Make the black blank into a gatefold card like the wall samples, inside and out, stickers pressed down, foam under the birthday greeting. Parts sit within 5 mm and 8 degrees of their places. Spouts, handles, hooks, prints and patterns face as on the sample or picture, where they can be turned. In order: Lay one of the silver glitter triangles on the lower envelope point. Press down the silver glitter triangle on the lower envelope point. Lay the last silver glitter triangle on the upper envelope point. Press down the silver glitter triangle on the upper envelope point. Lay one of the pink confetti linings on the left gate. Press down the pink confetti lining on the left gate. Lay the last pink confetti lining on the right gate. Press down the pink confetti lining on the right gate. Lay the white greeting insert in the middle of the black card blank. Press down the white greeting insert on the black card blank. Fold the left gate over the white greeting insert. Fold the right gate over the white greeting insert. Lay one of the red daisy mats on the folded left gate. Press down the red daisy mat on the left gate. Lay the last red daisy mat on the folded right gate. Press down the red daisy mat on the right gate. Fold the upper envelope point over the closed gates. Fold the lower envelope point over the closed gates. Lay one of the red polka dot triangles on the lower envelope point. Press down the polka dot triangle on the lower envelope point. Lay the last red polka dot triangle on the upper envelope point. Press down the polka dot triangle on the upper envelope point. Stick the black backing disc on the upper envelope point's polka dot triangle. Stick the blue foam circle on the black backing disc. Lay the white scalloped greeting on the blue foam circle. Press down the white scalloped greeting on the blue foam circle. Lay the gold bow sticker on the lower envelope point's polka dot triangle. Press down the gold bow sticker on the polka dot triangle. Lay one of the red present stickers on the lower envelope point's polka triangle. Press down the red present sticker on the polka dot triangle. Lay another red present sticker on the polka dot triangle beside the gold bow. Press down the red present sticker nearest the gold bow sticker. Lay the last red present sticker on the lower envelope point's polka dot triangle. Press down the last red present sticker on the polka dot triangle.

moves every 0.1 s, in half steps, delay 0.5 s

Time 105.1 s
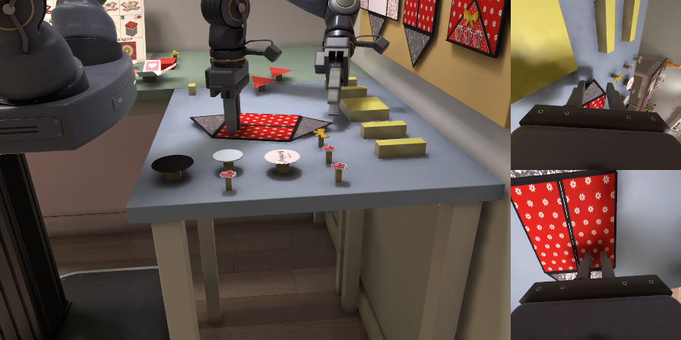C525 R487576460500600500477500403016e463445440 L537568462483571431484429431040e483492534

L482478478
L473464491
L464458500
L458460505
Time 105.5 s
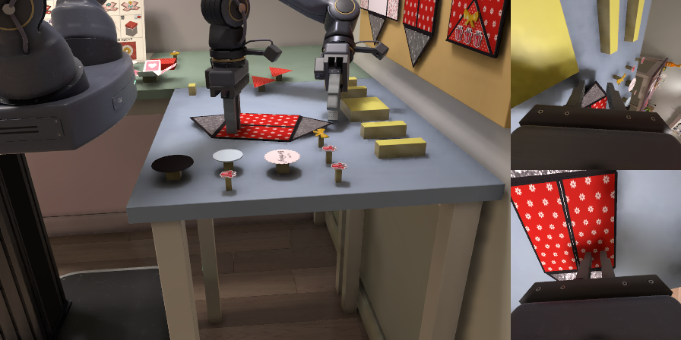C525 R487576460500600500477500403016e463445440 L536571460483570431484429431040e484494533

L451466509e482456536
L447476511e481464538
L444488512
L444502512
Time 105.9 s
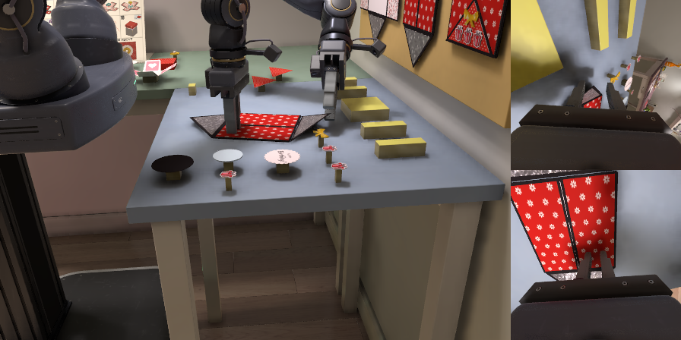C525 R487576460500600500477500403016e463445440 L533567456484571431484429431040e483489533

L448518512
L457530512
L470540511
L482542509
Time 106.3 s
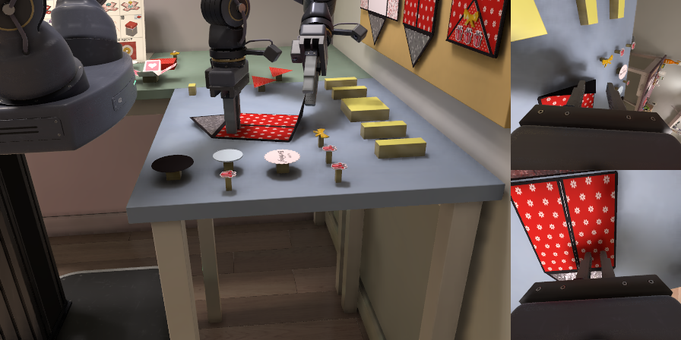C525 R487576460500600500477500403016e463446440 L523560458484571431484429431040e479479540

L492532506
L496518502
L498506501
hold
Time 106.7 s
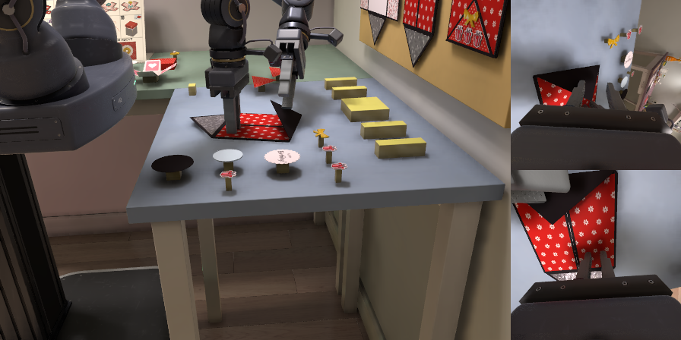C525 R487576460500600500477500403016e463446440 L512564461484571431484429431040e476476546

hold
R500500500
R498490501502498499524 L498502501502500499500
R490468503510498497500
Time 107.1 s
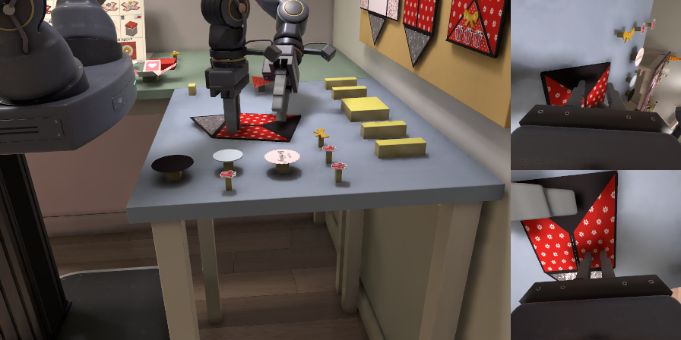C525 R487576460500600500477500403016e463446440 L510571463483570431484429432039e478480548

R475450508521500496500
R451456518541500493500
R431470528559500488500
R431478528562500485500
R440482523556500488500
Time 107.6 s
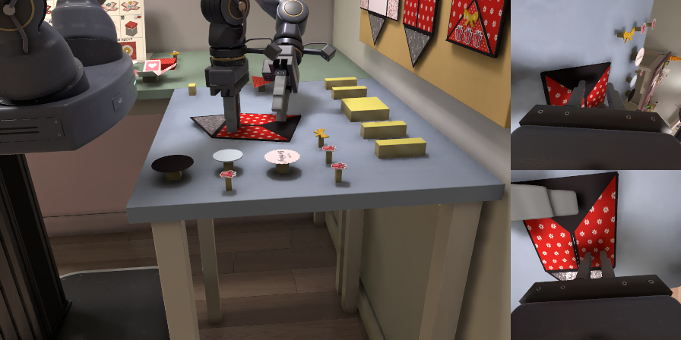C525 R487575460501600501477501403018e462445440 L510571463484571431484429431039e477480548

R445488523553500489500e531572370
R450504525547500490500e546592403
R459514525537500493500
R479516515521502496500
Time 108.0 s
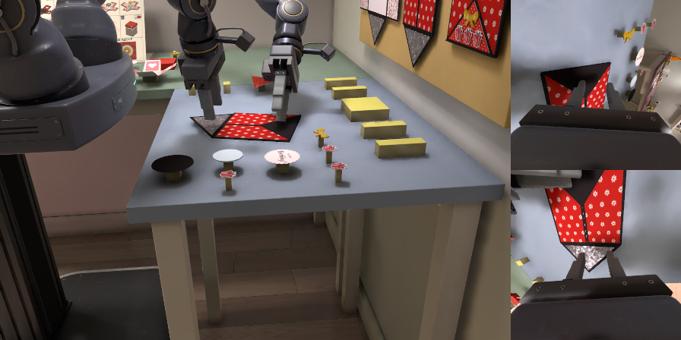C525 R475567464508594534479535409040e458440419 L509571463484571431483429431039e477480548

R492512506 L500502500
hold
hold
hold
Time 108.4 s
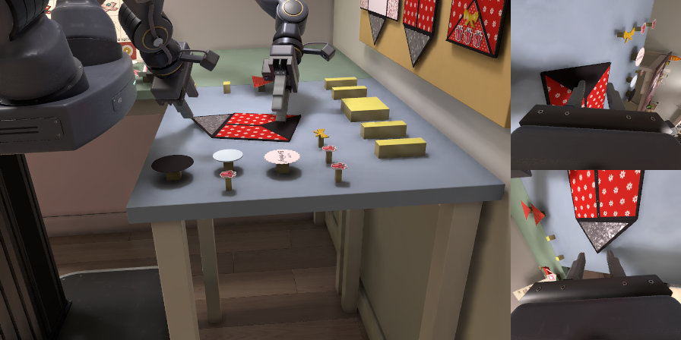C525 R464566470515575565483567427040e464453393 L509571463484571431483429431039e477480548

hold
hold
R500500500
hold
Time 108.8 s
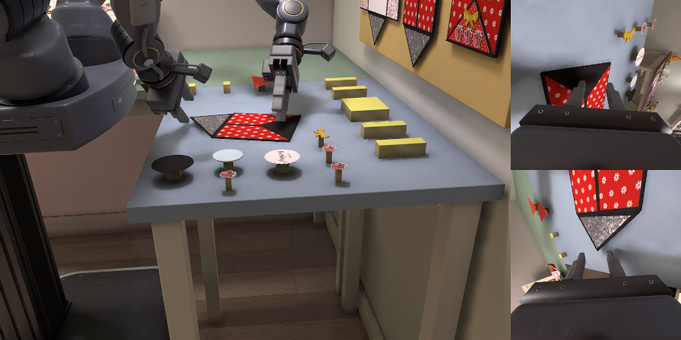C525 R463568471517571569483571431040e469463389 L510571463483571431484429431039e477480547

hold
R499504503
R499510503
R499512507
R500512509
hold
R498502501
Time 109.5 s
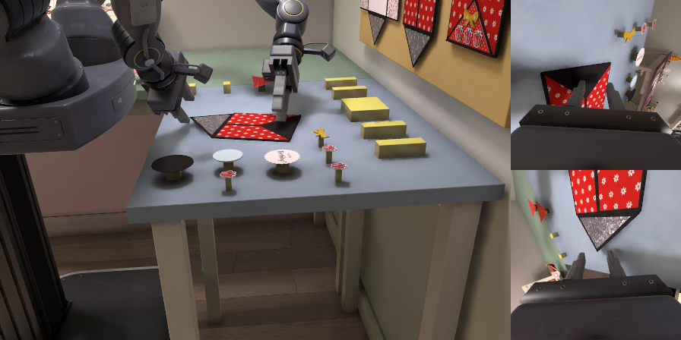C525 R463568471517571569483571431040e469463388 L510571463483571431484429431039e477480547

hold
hold
hold
Re497516477
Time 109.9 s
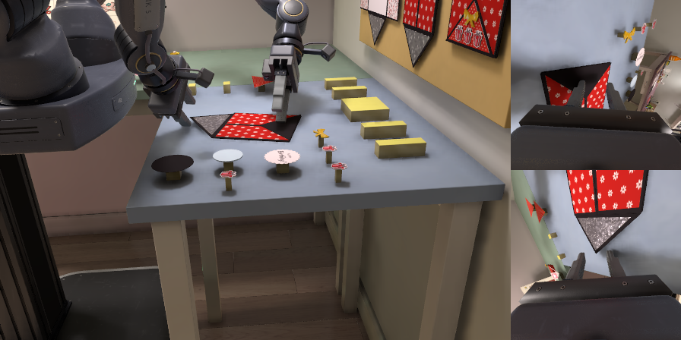C525 R463571472517571569483571431040e472465390 L510571463483571431484429431039e477480547

Re494532452
Re491538446
Re488540450
Re488538454
Re488538459
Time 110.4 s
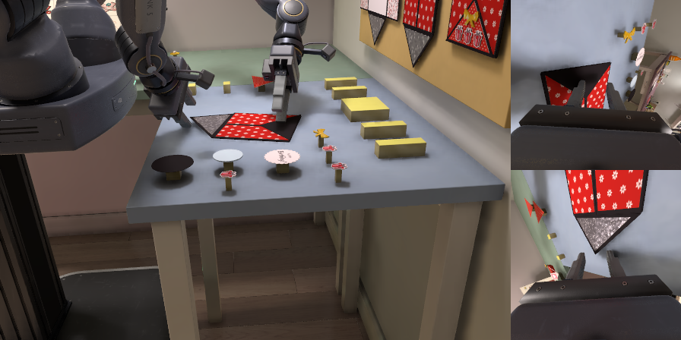C525 R463571472517571569483571431040e472466391 L510571463483571431484429431039e477480547

Re488540462
Re487540464
Re486542462
Re485546465
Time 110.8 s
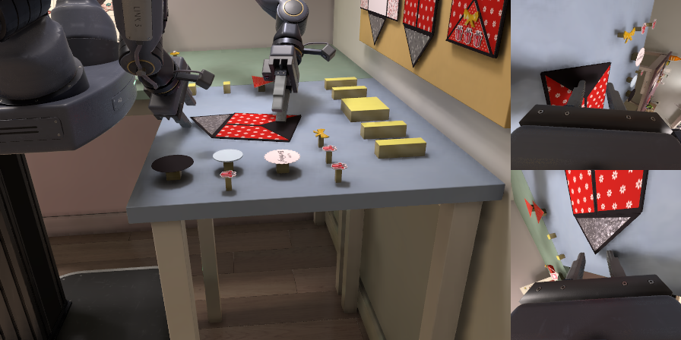C525 R463571472517571569483571431040e470473380 L510571463483571431484429431039e477480547

Re483548466
Re482546469
R498500501501496497500
R497502504501492497500
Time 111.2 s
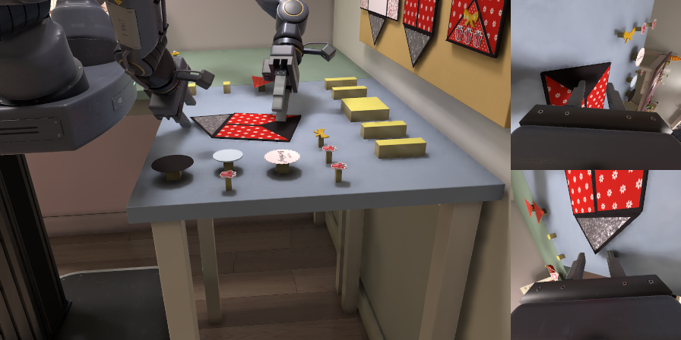C525 R463571472517571569483571431040e467482372 L510571463483571431484429431039e477480547

R497504513500488500500
R502500521500486500500
R507490523500490500500
R512480519
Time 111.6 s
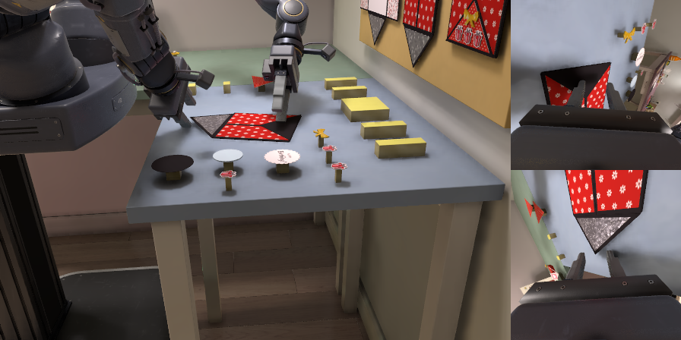C525 R463571472516571569483571431040e464492364 L510571463484571431484429431039e477480547

R521470510
R530462501500502500500
R538462495500504500500
R541468493500506500500
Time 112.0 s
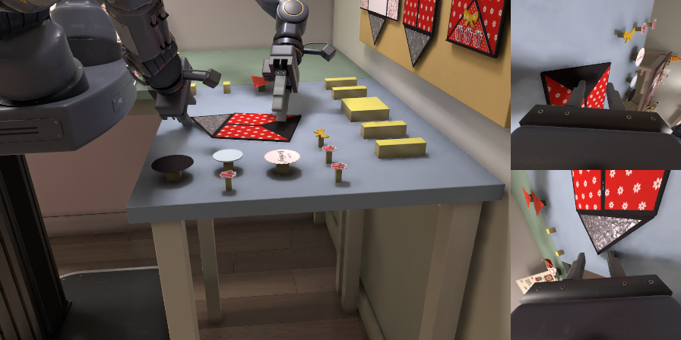C525 R464571475511570570490571430040e466489368 L510571463484571431484429431039e477480547

R547474490500506500500
R548482489500506500500
R550494488499506498500
R549510487499506498500
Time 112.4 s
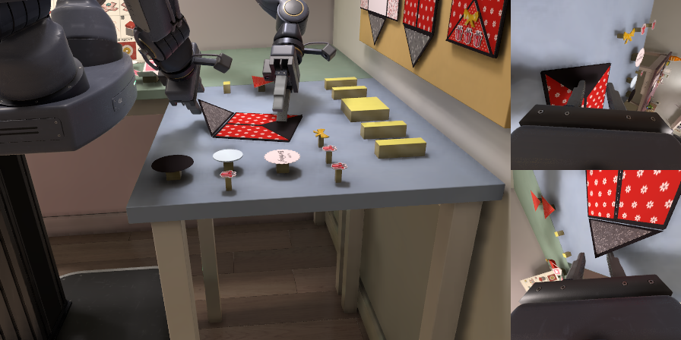C525 R469564477511571570489571430040e467478373 L510571463484571431483430431039e477480547

R543524488500506500500
R533534490502506499500
R522540491
R512540492500502500500
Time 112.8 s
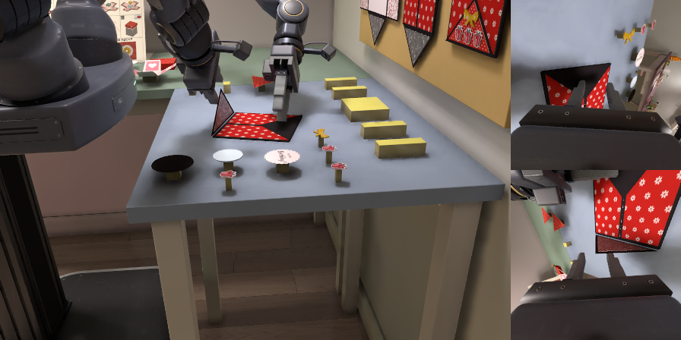C525 R480560474514571569486571431040e463465378 L510571463484571431483429431039e477480547

R504530494
R499516498
hold
hold
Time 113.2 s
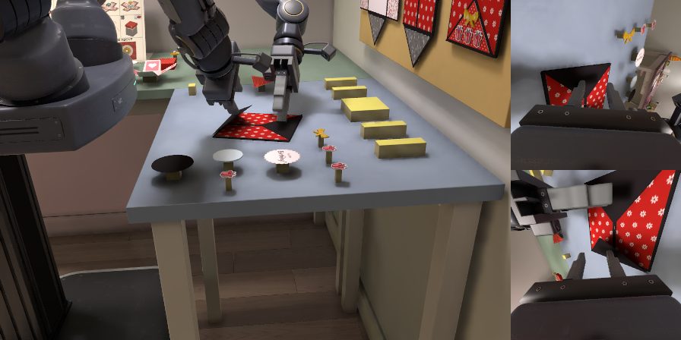C525 R489566471517570569484571432040e465468377 L510571463484571431483429431039e477480547

R500498500 L496496500
R499488498499500498538 L496486502501500502536
R496466493497500499500 L495462512504494504500
R489450483493498499500 L496444527510486511500
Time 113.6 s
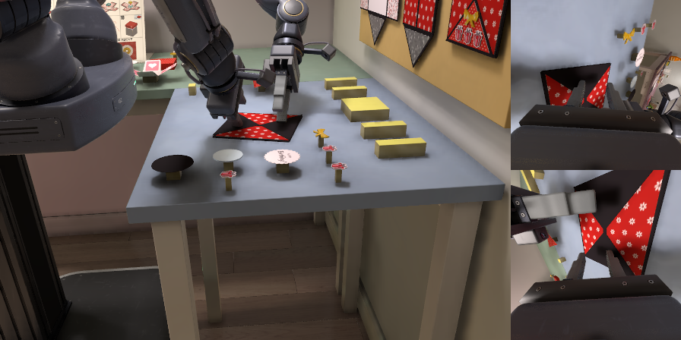C525 R490571470517570569483571432040e467475375 L510571463484571431483430431039e477480547

R476458456482494500500 L492458555522470522500
R468474427471492501500 L492480582532454533500
R463486411464490500500 L491494594535446534500
R461494408464488500500 L491498594536444531500
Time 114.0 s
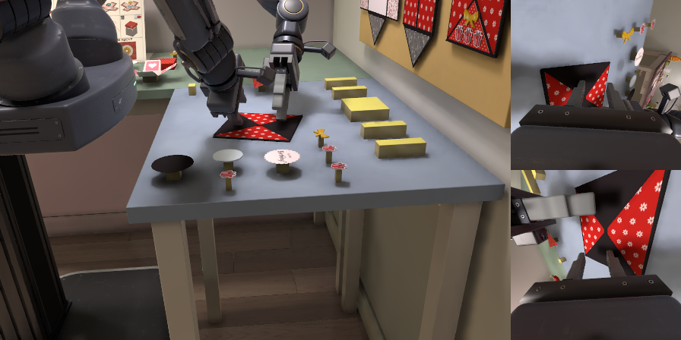C525 R490569470517571569483571431040e467474375 L510569463484571432484430430040e477479547

R463498407465488502500 L491498594537442529500
R462500405463488503500 L491500594535440525500
R460500406462488504500e461454566 L489500595533438521500
R460500406462488505500e470464560 L488500593534438519500
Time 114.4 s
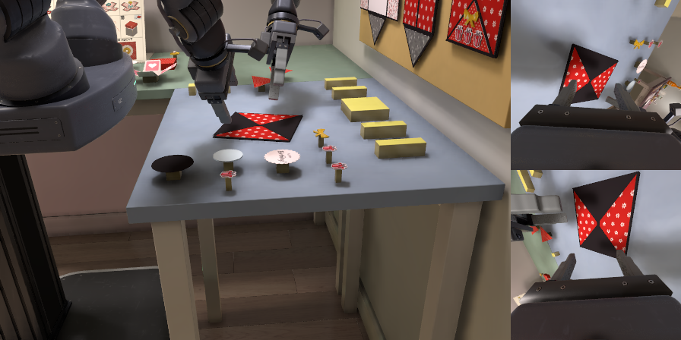C525 R485562458514581557487559420078e457452385 L509562477487580442517444419075e470464547

R460500406462488505500 L491498594534436514500
R463500407465488506500 L492498591532436511500
R466500419469488504500 L491500594531434509500
R471500434473490504500 L490502592531434504500
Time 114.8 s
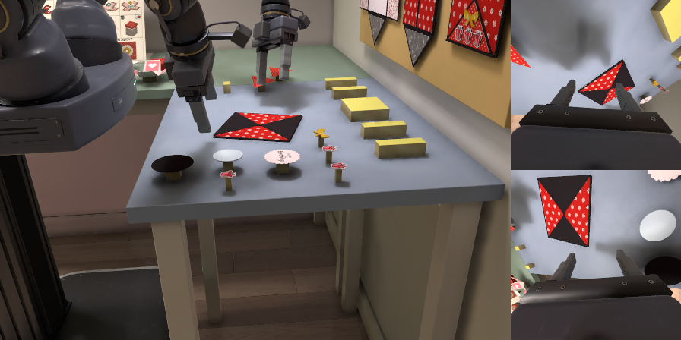C525 R476561438509593535494536407078e445436399 L507562498491591460562474426075e463452542

R483500457482494504500 L489510586528438502500
R492500479492496502500 L492520573523446497500
R496500491496498502500 L496536547514466497500
L497544513504490500500
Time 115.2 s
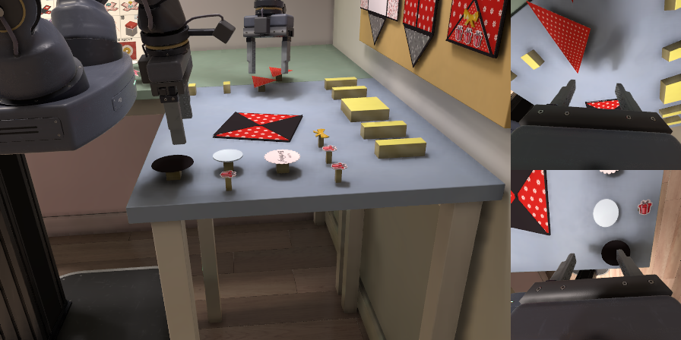C525 R468561418503599511501511401078e438429409 L506561518496598481592496461075e458445536

L499536503
L499518498
hold
hold
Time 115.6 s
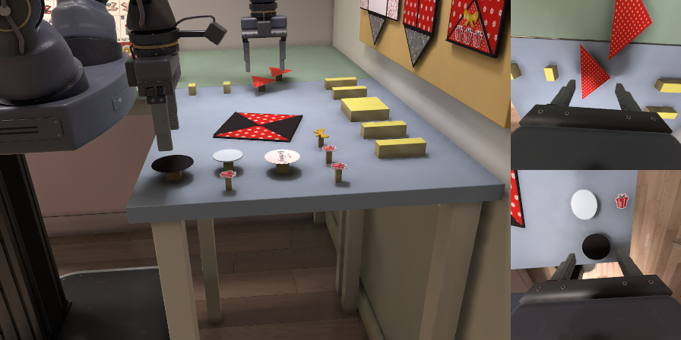C525 R465561410501600501505501400078e438428413 L504565536500600499600500504075e457443529

L498500501
hold
hold
L497498499
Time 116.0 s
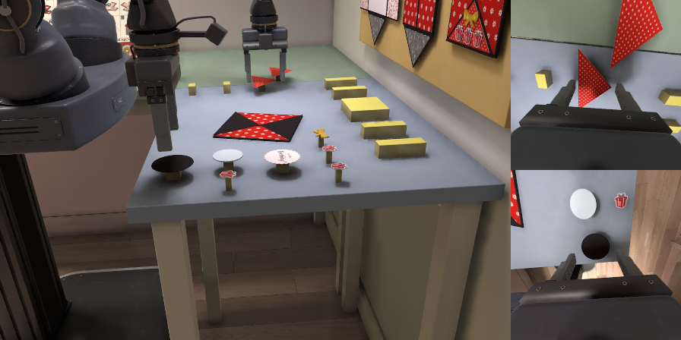C525 R465561410500600500505500400078e438428414 L505571536500600500600500506075e461448528

L497498499500500500484
hold
hold
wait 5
L498496501
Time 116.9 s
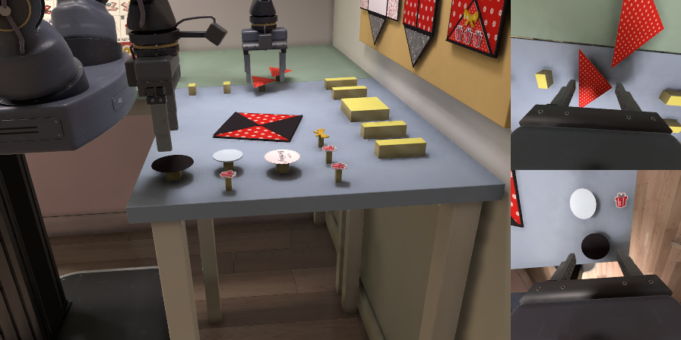C525 R465561410500600500505500400078e438428414 L504571536500600500600500506075e461448528

L498492501
L498478496
L496456493
L492452470502504499500
L485470429500510500500
L479490399500514500500
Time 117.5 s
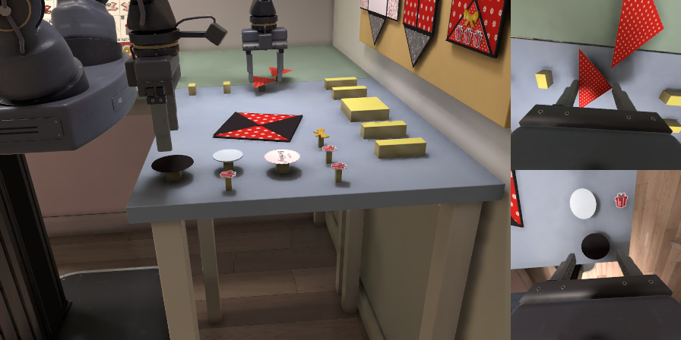C525 R465561410500600500505500400078e438428414 L504571537500600500600500506063e461448528

L476498389500514500500
L477498391500512500500
L478498393500514500500
L476500389500514500500
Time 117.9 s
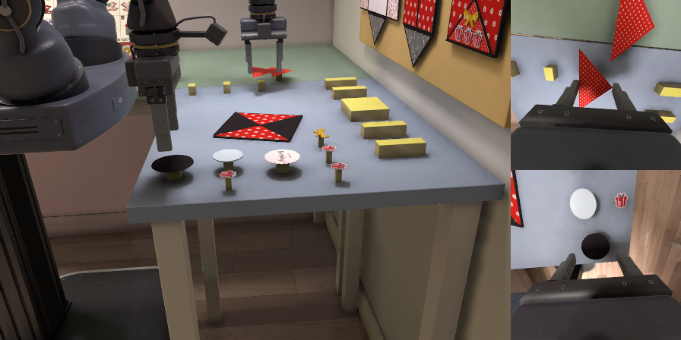C525 R465561410500600500505500400078e438428414 L504564534500600500600500505063e456443526

L477500391498514501500
L478500393498514501500
L478498393499514498500
L480508401499512498500
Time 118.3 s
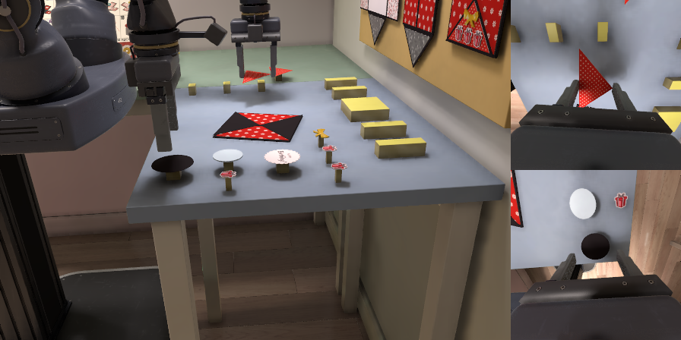C525 R465561410500600500505500400078e438428414 L499562511500600500600500495063e452441513

L484524423500510500500
L488530454
L495524480497502499500
L498514496
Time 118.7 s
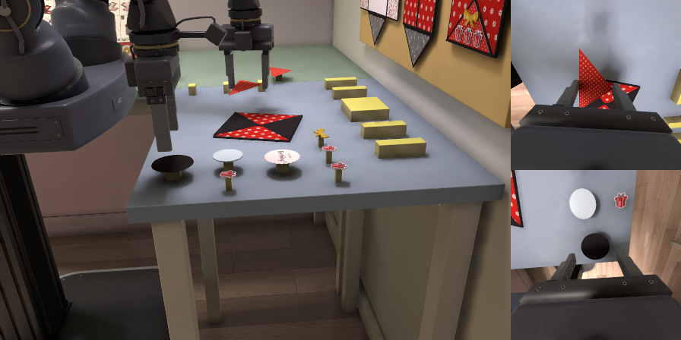C525 R465561410500600500505500400078e438428414 L494563487500600500599500484063e448441499

L499504503
hold
hold
hold
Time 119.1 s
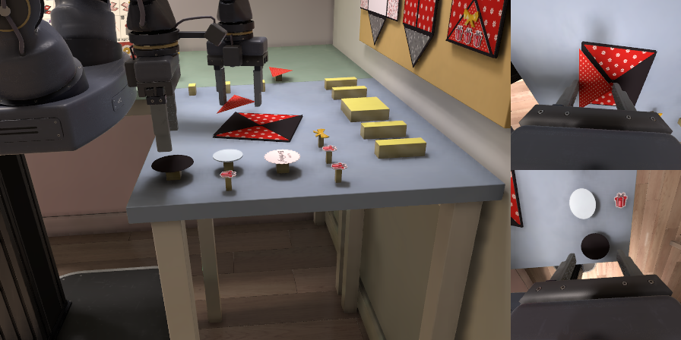C525 R465561410500600500505500400078e438428414 L490567469500600501597500477063e447446488

hold
L498498505
hold
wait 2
L499506503
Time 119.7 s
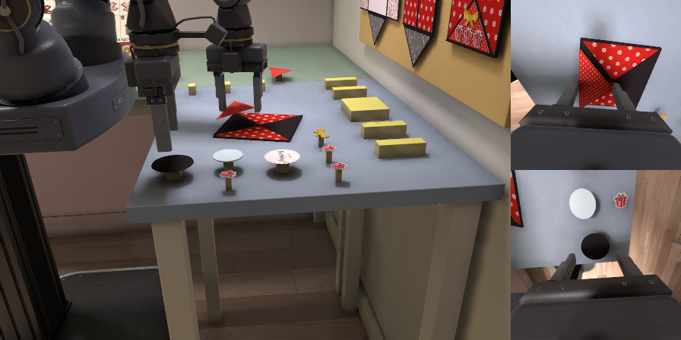C525 R465561410500600500505500400078e438428414 L490569469500600500597500476063e448447488

L499512503500502500500
L499522503
L499528503500502500500
L499524503500502500500
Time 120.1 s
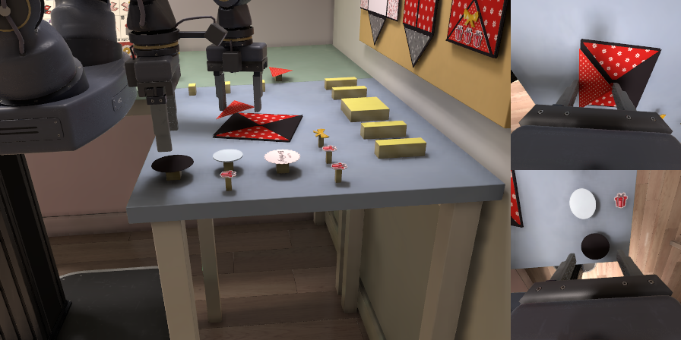C525 R465561410500600500505500400078e438428414 L490569469500600500597500476063e448447488

L500514500500502500510
L500504500500500500508
hold
hold
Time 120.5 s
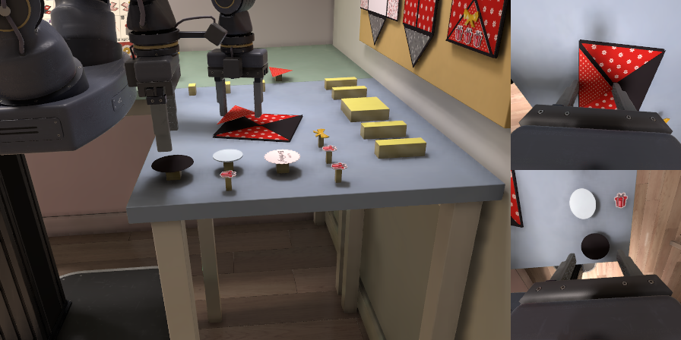C525 R465561410500600500505500400078e438428414 L490573469500600500597500475063e450448487

hold
hold
hold
hold
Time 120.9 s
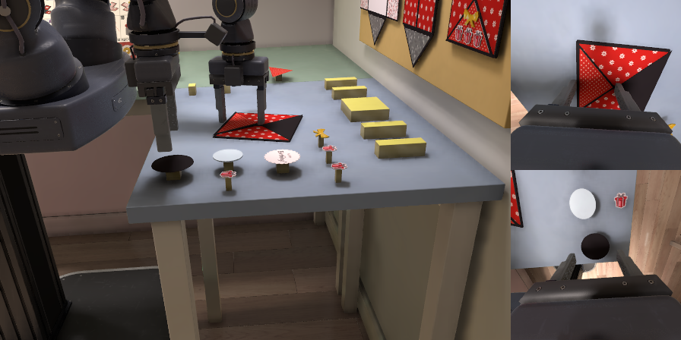C525 R465561410500600500505500400078e438428414 L491576469500600500597500475073e452451486

L496496502
L495492498500500500460
L490492485500500500460
L483496470500500500460
L478500464
L479500466499500498460
L486502480499500498468
L493504495
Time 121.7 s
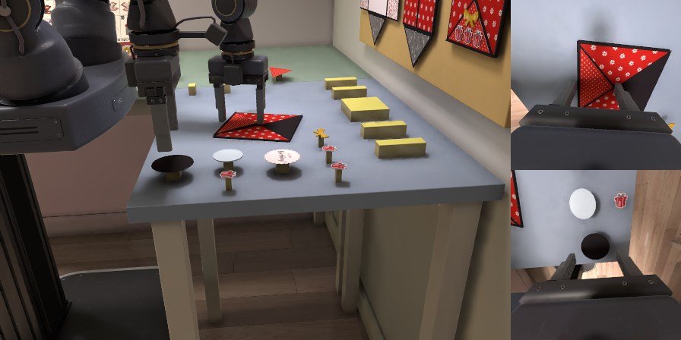C525 R465561410500600500505500400078e438428414 L490575469500600500597500475071e451450486

L499508503
L499510503
hold
hold
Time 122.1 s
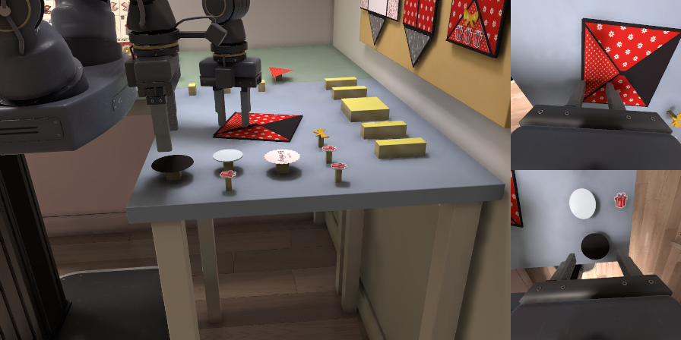C525 R465561410500600500505500400078e438428414 L486575462500600500597500475031e447451482

L496496502
L498490505
L506490517
L513494531
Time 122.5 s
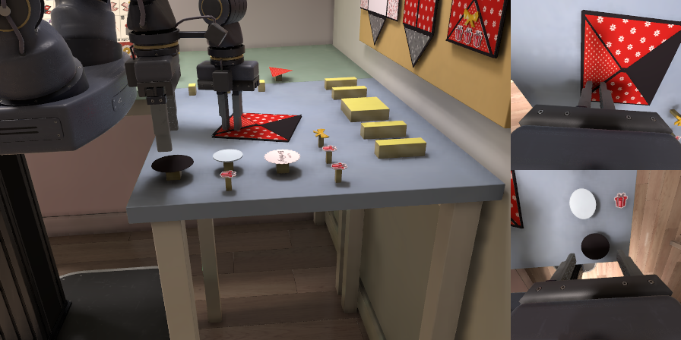C525 R465561410500600500505500400078e438428414 L486576461501600500597499475013e448451481

L515498539
L513500536
L506506521
L500512509
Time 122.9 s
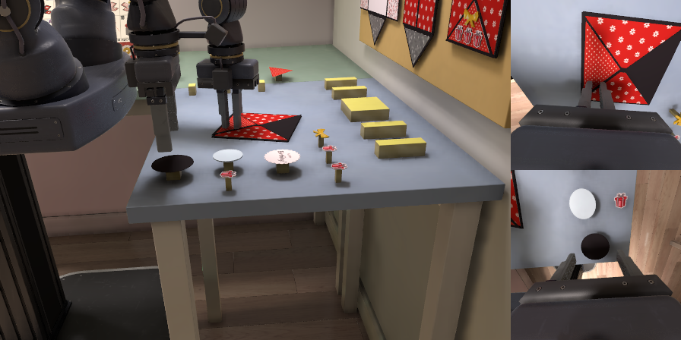C525 R465561410500600501505501400078e438429414 L486575462500600500597500475013e447451481

L496510502
L498504501
L498496501
L497490504
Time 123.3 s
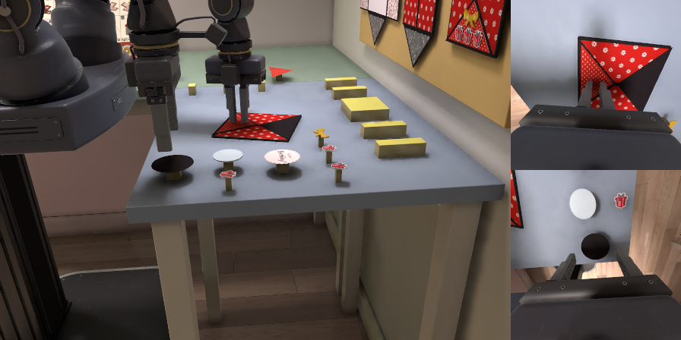C525 R465561410500600500505500400078e438428414 L490575469501600500597500475013e450450486

L500490518e505492520
L501494533
L502498539
L501500538
L499506525
